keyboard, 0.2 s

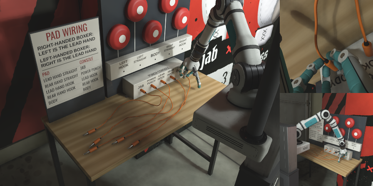R 301 890 1517, -22 94 26, -60 -35 72, 95, tips 0 -119 127, 12 -4 147, 15 19 149, -14 19 149, -12 -4 147. Base. Camera 942, 0 56 83, 100 -1 0

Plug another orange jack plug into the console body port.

> x17 index -3 2 0 middle -2 -1 0 ring 2 -1 0 little 3 1 -1
